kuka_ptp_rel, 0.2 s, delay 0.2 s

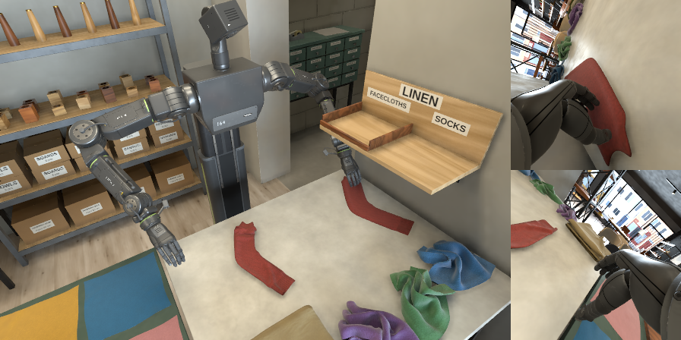R joints -51 83 16 112 31 -10 44, 432 -397 137, 25 7 -97, 93 25 26, 71, tips 12 -3 105, 18 81 105, 3 81 105, -10 81 103, -23 79 90. L joints -38 64 -1 106 32 -22 3, 353 427 21, 12 26 -96, -90 44 1, 44, tips 12 -11 104, 17 -67 105, 3 -68 105, -11 -68 102, -23 -70 92. Torso joints 781. Base. Camera 1139 -428 907, -73 35 -58, 48 87 -8

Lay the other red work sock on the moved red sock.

R: PTP_REL {A1 0.05, A2 0.01, A3 -0.05, A4 0.00, A5 -0.01, A6 -0.01, A7 0.02}
R: GRIP(70.9)
L: PTP_REL {A1 0.33, A2 -0.04, A3 -0.30, A4 -0.20, A5 0.06, A6 0.05, A7 -0.10}
L: GRIP(44.3)
